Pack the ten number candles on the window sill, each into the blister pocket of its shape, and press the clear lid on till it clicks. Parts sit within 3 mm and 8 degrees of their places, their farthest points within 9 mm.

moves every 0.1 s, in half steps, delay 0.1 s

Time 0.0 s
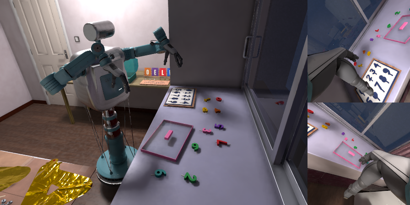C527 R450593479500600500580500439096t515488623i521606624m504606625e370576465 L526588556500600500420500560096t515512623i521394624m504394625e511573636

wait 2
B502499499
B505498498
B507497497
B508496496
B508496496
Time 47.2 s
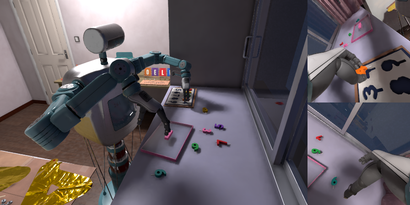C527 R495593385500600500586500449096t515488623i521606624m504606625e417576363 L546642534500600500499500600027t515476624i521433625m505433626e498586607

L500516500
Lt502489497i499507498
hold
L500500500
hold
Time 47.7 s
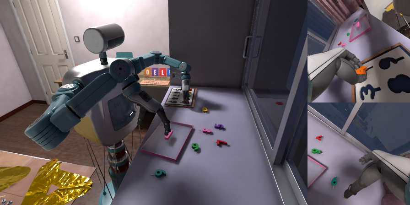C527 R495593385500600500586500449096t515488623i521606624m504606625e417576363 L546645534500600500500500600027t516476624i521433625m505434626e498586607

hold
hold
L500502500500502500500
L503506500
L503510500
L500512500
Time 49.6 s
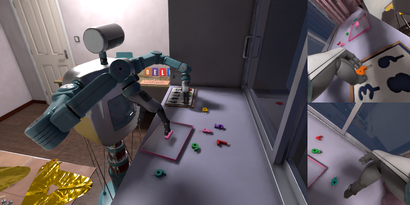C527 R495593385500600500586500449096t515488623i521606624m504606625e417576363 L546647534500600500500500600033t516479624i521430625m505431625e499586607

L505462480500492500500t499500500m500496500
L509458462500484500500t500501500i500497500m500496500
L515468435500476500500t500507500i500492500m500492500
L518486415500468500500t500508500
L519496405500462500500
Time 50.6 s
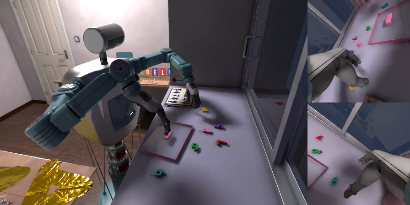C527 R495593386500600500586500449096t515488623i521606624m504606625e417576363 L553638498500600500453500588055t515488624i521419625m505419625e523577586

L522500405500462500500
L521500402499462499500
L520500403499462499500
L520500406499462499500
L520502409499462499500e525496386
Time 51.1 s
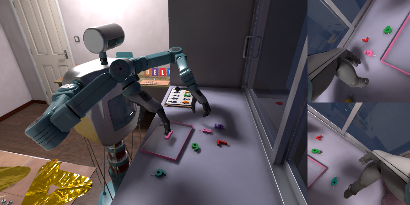C527 R495593385500600500586500449096t515488623i521606624m504606625e417576363 L558638475499600500428499570055t515488624i521419625m505419625e535575563

L518506415500466500500e516496393
L514516430500472500500e507504408
L510526449499480499500
L506530473499488499500
L504524490
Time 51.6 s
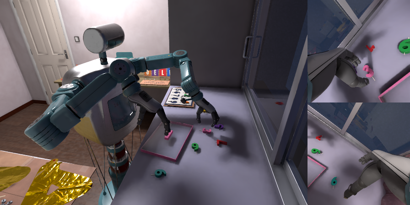C527 R494593385500600500586500449096t515488623i521606624m504606625e417576363 L562641454499600500412499547055t515488624i521419625m505419625e538576538

L501514499
hold
hold
hold
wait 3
L500514500
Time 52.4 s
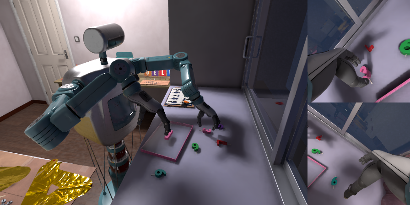C527 R495593385500600500586500449096t515488623i521606624m504606625e417576363 L563645453500600500411500545055t515488624i521419625m505419625e539578536

L501526499t500496500i500503500m499503500
L499526499t500494500i500505500m499505500
L499518499m500505500
Lt500495500i500505500m500505500
L500504500500498500500t500496500i500505500m500505500
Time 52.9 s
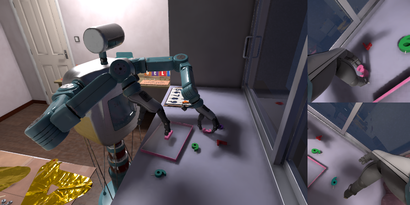C527 R495593385500600500586500449096t515488623i521606624m504606625e417576363 L563649453500600500411500545046t516484624i521423625m504423625e539580535

Li500505500m500505500
Lt500499500i501500500m500501500
Lt500494499i500502499m500501499
Lt500489498i500505499m500502499
Lt500488498i500507499m500504499
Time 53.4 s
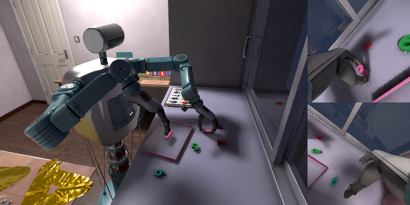C527 R495593385500600500586500449096t515488623i521606624m504606625e417576363 L563650453500600500410500544041t516482624i521426625m504426625e539581535

Lt500488498i500507499m500505499
Li500508499
Lm501505499
L501498501i499507499
L500488500
L499474501
L497458511
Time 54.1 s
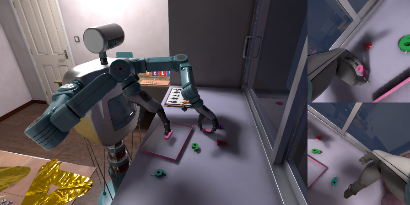C527 R495593385500600500586500449096t515488623i521606624m504606625e417576363 L563649453500600500410500544040t515481624i521427625m504426625e539580535

L498450528e499466530
L493456557500498500500
L488472582500496500500
L487488598501496501500
L486496602501496501500
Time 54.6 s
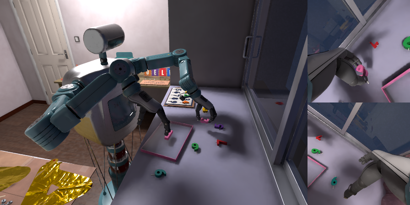C527 R495593385500600500586500449096t515488623i521606624m504606625e417576363 L561639464500600500410500543040t515481624i521427625m504426625e538574547

L486500602t502488499m500505499
L486502602500496500500e467504596
L486500602500496500500e459504593
L486500602501496501500
L487500604501496501500
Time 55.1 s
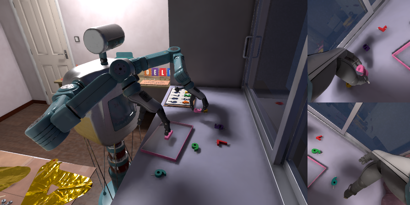C527 R495593385500600500586500449096t515488623i521606624m504606625e417576363 L558638492500600499408501540040t516481625i521427625m504426625e530575574

L487502604501494501500
L486500602
L486500602501496499500
L486500602501496499500
L486502602501496501500t499488498
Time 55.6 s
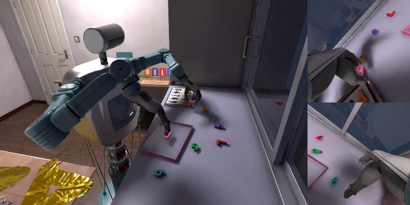C527 R495593385500600500586500449096t515488623i521606624m504606625e417576363 L554638519500600500407501536040t517481625i521427625m504426625e511582599

L487504598501496501500e399534551
L488508588500496500500e406534538
L491520568500496500500
L494530547
L498530523
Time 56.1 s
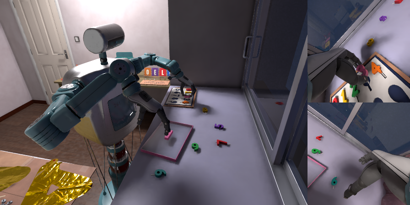C527 R494593386500600500586500449096t515488623i521606624m504606625e417576363 L551640544501600500406501533040t516481625i521427625m504426626e486590612

L500522508
L501512501
L500506500
hold
hold
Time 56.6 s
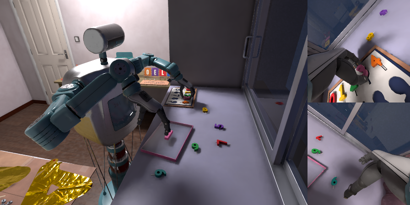C527 R495593385500600500586500449096t515488623i521606624m504606625e417576363 L550645547500600500405500533040t516481625i521427625m504426626e483590613

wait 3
L501502499
L501506499
L501510501500502500500
L501510501
L500506500
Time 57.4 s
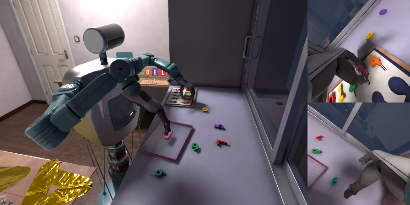C527 R495593385500600500586500449096t515488623i521606624m504606625e417576363 L551646547500600500406500533040t516481625i521427625m504426626e483590613

hold
L500502500
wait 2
Lt501494499i500504499m500503499
L500504500t500501500i500501500m500501500
Li500499500m500499500
L500502500t500501500i500498500m500498500
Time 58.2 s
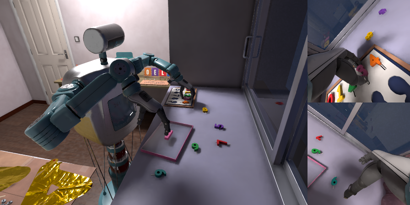C527 R494593385500600500586500449096t515488623i521606624m504606625e417576363 L551647547500600500406500534042t515483625i521426625m504426626e484590613

Lt500502500i500497500m500497500
L499498501t500503500i500497500m500496500
L499486501t500504500i500497500m500495500
L503474497500498500500m500497500
L512462481500494500500t500501500m500499500
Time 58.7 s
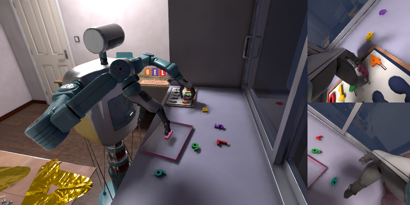C527 R495593385500600500586500449096t515488623i521606624m504606625e417576363 L551645547500600500406500533049t515486625i521422625m504421625e483590613

L523458461500488500500t500495500i500503500m500503500
L538470434500478500500t500496500i500501500m500501500
L550486415500472500500t500493499i500504499m500502499
L557496405500470500500t500500499i500501500m500501500
L557500405500468500500t500496500i500503500m500502500
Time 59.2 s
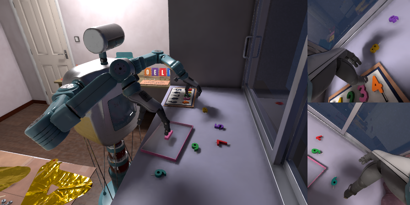C527 R495593386500600500586500449096t515488623i521606624m504606625e417576363 L560638531500600500401500516042t515481624i521425625m504422625e502585605

L554502408500468500500t500501500i500500501e608462395
L549504414499472499500t500498500i500501500e585466396
L541514431500478497500t500501500i500499500m500502500
L528528450500484500500
L516528471500492500500
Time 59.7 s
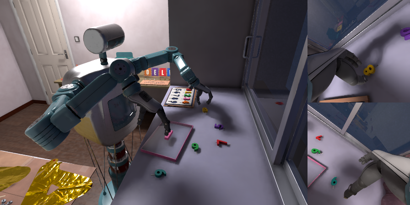C527 R495593385500600500586500449096t515488623i521606624m504606625e417576363 L572641509500600501400500491040t515480624i521425625m504425625e528576579

L507522490
L501514499499500499500
hold
hold
hold
hold
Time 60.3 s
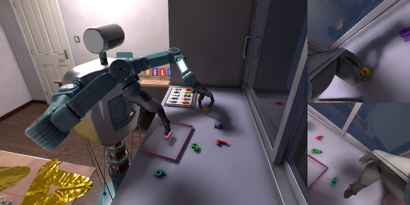C527 R495593385500600500586500449096t515488623i521606624m504606625e417576363 L574645507500600500401500489041t515481624i521425625m504425625e531577573

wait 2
L499514501
L499526501t500498500i500502500m500503500
L499526501t500496500i500505500m500505500
L500516500m500505500
L500510500t500496500i500505500m500505500
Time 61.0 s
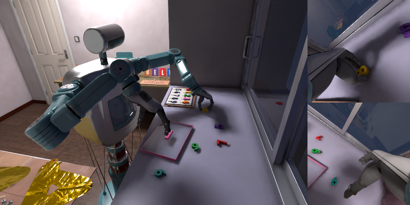C527 R495593385500600500586500449096t515488623i521606624m504606625e417576363 L574649507500600500401500489035t515479624i521428625m504429625e531579573

Lt500497500i500505500m500505500
Lt500497500i500505500m500505500
Lt500496500i500505500m500505500
Lt500498500i500501500m501500500
Lt500494499i500503499m500501499
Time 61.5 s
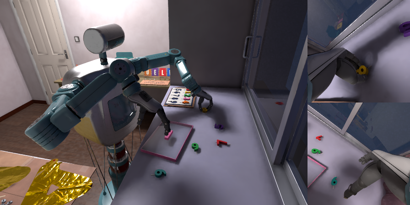C527 R495593385500600500586500449096t515488623i521606624m504606625e417576363 L574650507500600500401500489027t516476625i521434626m504435626e531579573

Lt500489497i500505498m500502498
Lt501488497i500507498m500503498
Lt501488497i499508498m500505499
hold
L500498500
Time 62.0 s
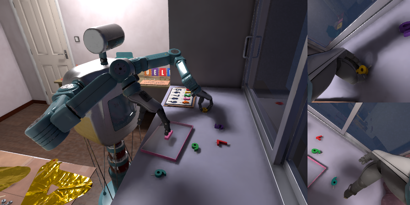C527 R495593385500600500586500449096t515488623i521606624m504606625e417576363 L574650507500600500401500489026t515475624i521433625m504434625e531579573

L500486500i500508498
L500470500500502500500
L494454506500508500500
L486444512500514500500
L478458523500524500500
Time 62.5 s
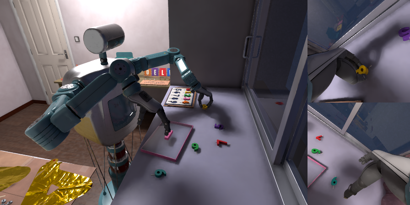C527 R495593385500600500586500449096t515488623i521606624m504606625e417576363 L573642508500600500400500493025t516475624i521434625m504435625e530578575

L471480530500534500500
L468494533500538500500
L467498532500540500500
L467500532501540501500
L468502533501538501500
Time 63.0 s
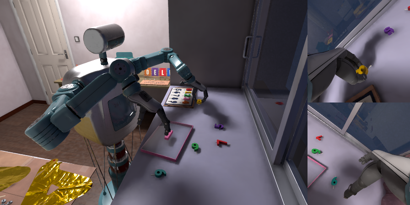C527 R495593385500600500586500449096t515488623i521606624m504606625e417576363 L565638516500600500403500525025t516475624i521434625m504435625e520579590

L470502532500538500500
L467500532499538501500
L467500532499538501500
L468500533500540500500
L468500533500540500500
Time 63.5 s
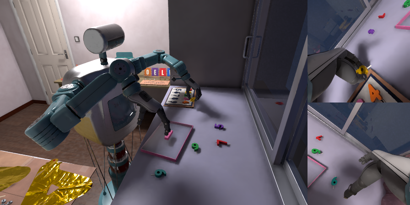C527 R495593385500600500586500449096t515488623i521606624m504606625e417576363 L556638525500600500418500557025t516475624i521434625m504435625e505584603

L468500533501538501500e447522527
L468500533501538501500
L468500531500540500500
L467500532500540500500
L468500533500540500500
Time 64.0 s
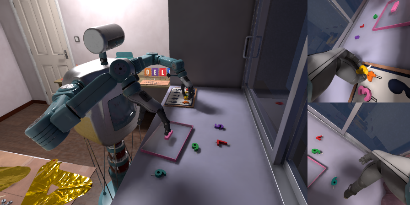C527 R495593385500600500586500449096t515488623i521606624m504606625e417576363 L548638534500600500444500583025t516475624i521434625m504435625e492589610

L468502533500540500500
L468502533503540500500
L468500533503538500500e476514505
L470500532500538500500e476516505
L468500531500540500500e484510502
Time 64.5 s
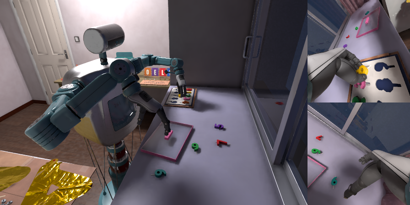C527 R495593385500600500586500449096t515488623i521606624m504606625e417576363 L539638543500600500477500597025t516475624i521434625m504435625e483592613

L467502532501540501500e487506502
L470502532501538501500
L471504530500536500500
L475516526500530500500
L482530519501522501500
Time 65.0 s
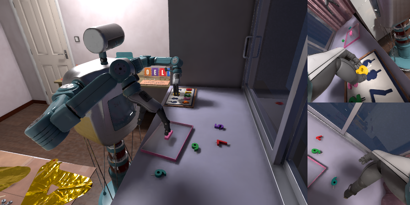C527 R494593385500600500586500449096t515488623i521606624m504606625e417576363 L530640551501600499514500599025t516475624i521434625m504435625e478594614

L490532510501512501500
L497526503
L499516501
L500506500
hold
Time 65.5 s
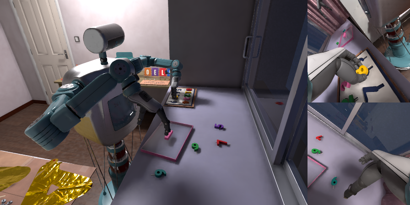C527 R495593385500600500586500449096t515488623i521606624m504606625e417576363 L529645553500600500519500598025t516475624i521434625m504435625e478594614

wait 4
L500502500500502500500
L500506500500504500500
L500510500
L501510501
L500506500
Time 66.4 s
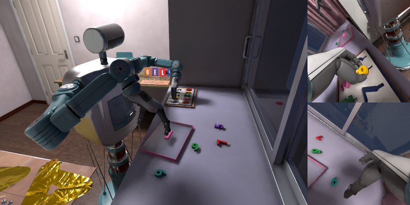C527 R495593385500600500586500449096t515488623i521606624m504606625e417576363 L529646553500600500521500598025t516475624i521434625m504435625e478593614

L500502500
hold
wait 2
L500502500t500494499i500504499m500502499
Lt500501500i500501500m500501500
Li500499500m500499500
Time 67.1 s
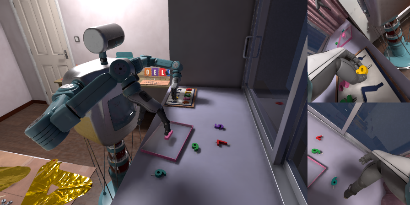C527 R495593385500600500586500449096t515488623i521606624m504606625e417576363 L529647553500600500521500598026t516475624i521434625m504435625e478593614

Lt500501500i500498500m500498500
Lt500501500i500497500m500497500
L500498500t500502500i500496500m500496500
L500486500t500504500i500495500m500495500
L501472496t500503500m500495500e500504500
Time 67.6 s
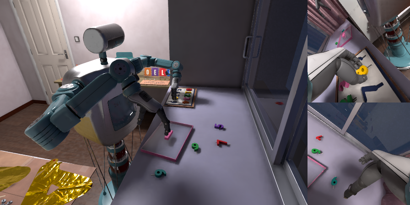C527 R495593385500600500586500449096t515488623i521606624m504606625e417576363 L529647553500600500521500598032t516478624i521430625m504431625e478593614

L511462480t500501500e517502497
L524458460
L542470435500498500500
L552488417
L556498407500498500500
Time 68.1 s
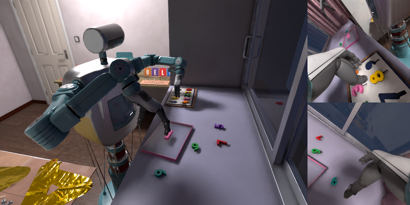C527 R494593386500600500586500449096t515488623i521606624m504606625e417576363 L536638542500600500520500598038t515480624i521427625m504427625e487591611

L557500405
L557500405499496499500
L558500404
L558500404
L558500404499498499500e579470420
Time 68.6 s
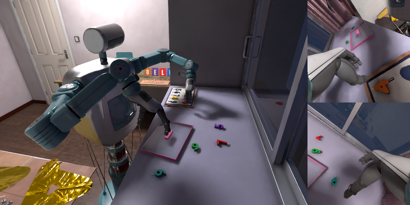C527 R495593386500600500586500449096t515488623i521606624m504606625e417576363 L551638517500600500518500598037t515480624i521427625m504427625e513581597

L558500404e568472413
L557500405499496499500e561476409
L557502405
L560500405
L558500406500498497500
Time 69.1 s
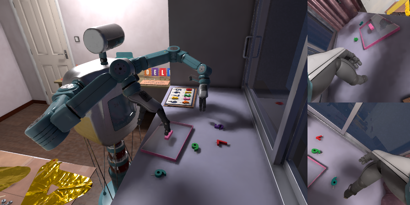C527 R495593385500600500586500449096t515488623i521606624m504606625e417576363 L566638491499600500516500599037t515480624i521427625m504427625e531574573

L557502405
L556502407499498499500
L553506415500496500500e514516386
L543516431e506520398
L531526450e499526419
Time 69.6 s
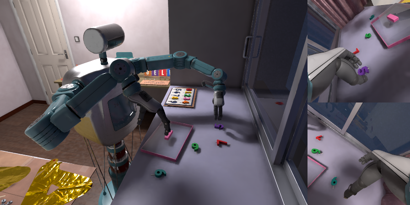C527 R495593385500600500586500449096t515488623i521606624m504606625e417576363 L580639466499600500514500599037t515480624i521427625m504427625e539578543

L518530473
L510524490
L503514500
L500506500
hold
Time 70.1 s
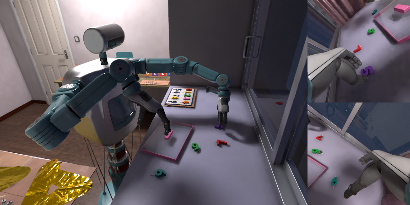C527 R495593386500600500586500449096t515488623i521606624m504606625e417576363 L583645461500600500514500599037t515480624i521427625m504427625e538583531

hold
hold
L501500501
hold
hold
L500514500
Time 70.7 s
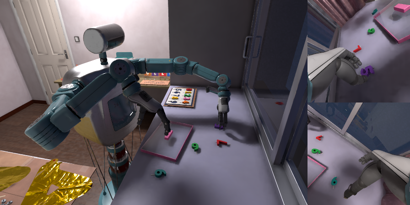C527 R495593385500600500586500449096t515488623i521606624m504606625e417576363 L584645461500600500514500599037t515480624i521427625m504427625e538583531

L500526500t500497500i500502500m500503500
L500524500t500495500i500504500m500505500
L500516500i500504500m500505500
L500508500t500496500i500504500m500505500
L500504500t500496500i500504500m500505500
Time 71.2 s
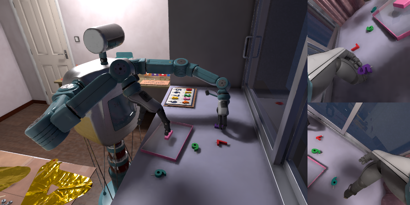C527 R495593385500600500586500449096t515488623i521606624m504606625e417576363 L584650461500600500514500599029t516475624i521431625m504432625e538586530

Lt499501500i500504500m500501500
Li500504500
Li500504500
Li500504500
Li500505500
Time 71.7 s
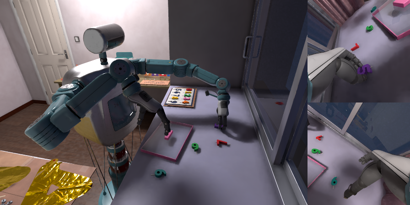C527 R495593385500600500586500449096t515488623i521606624m504606625e417576363 L584650461500600500514500599027t515476624i521436625m504433626e538586530

Li500505500
Li500501500
Lt501494499i500502499m500502499
L500498500t501489498i500504498m501504499
L500488500t501486497i499507497
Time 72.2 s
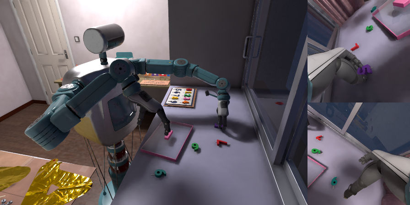C527 R495593385500600500586500449096t515488623i521606624m504606625e417576363 L584650461500600500514500599025t515476624i521439626m504434625e538586530

L500472503500498500500m500504499
L496452510499492499500t501492499i499506499m500503499
L493442521500486500500
L488456536500476500500e500448569
L484480546500466500500t501491498i500506498m500504499
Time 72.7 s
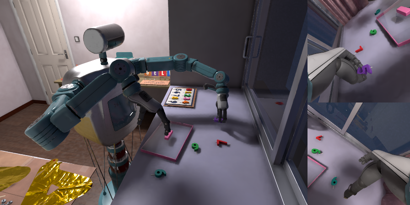C527 R495593385500600500586500449096t515488623i521606624m504606625e417576363 L583639464500600500506500600024t515475624i521439626m504434625e539580537

L483494553500462500500t501489498i500507498
L482498554499462501500t502488497i500508497
L480500553500462503500
L480502553500462503500e480480564
L480500553500462500500e479492566
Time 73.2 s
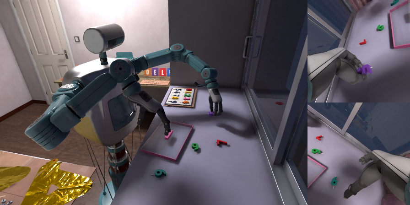C527 R495593385500600500586500449096t515488623i521606624m504606625e417576363 L577638480500600500468500595023t515475624i521439625m504434625e535568561

L480500553500462500500e478502564
L482500551500462500500e478514561
L482500551501462501500e478524559
L483500553501462501500e476524554
L483500553500460500500e473516552
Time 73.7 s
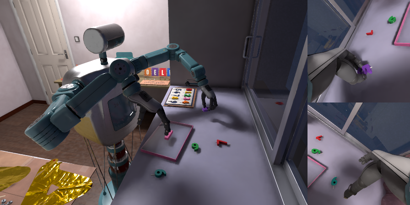C527 R495593385500600500586500449096t515488623i521606624m504606625e417576363 L573638492500600500440500580023t515475624i521439625m504434625e530571574

L483500553500460500500e473510546
L483498553500462500500
L483500553501462501500t501490498i499506498
L483500553501462501500t501492499i499505499
L482500551500462500500
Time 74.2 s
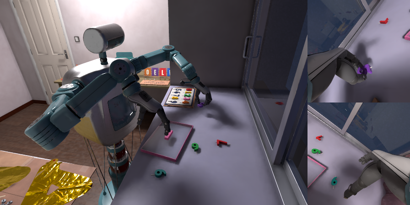C527 R495593385500600500586500449096t515488623i521606624m504606625e417576363 L568638507500600500415500553023t515475624i521439625m504434625e523575586

L482500551500462500500t501492498i500505498m500503499
L482502551501462501500
L483502553501462501500
L482500554500462500500
L480500553500462500500
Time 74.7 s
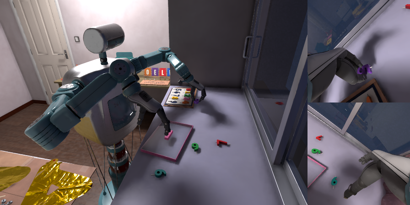C527 R495593385500600500586500449096t515488623i521606624m504606625e417576363 L563638521500600500402500520023t515475624i521439625m504434625e516579595

L482500551501462501500
L482500551501462501500
L483500553500462500500
L483502553500462500500
L482502551501462501500
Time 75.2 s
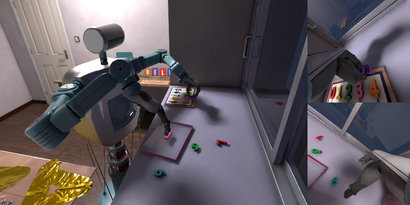C527 R495593385500600500586500449096t515488623i521606624m504606625e417576363 L559638536500600499401500485023t515475624i521439625m504434625e509582600

L482500551501462501500
L480500553501462501500
L482500554501462499500
L483500553501462499500e475518512
L482500551501462501500
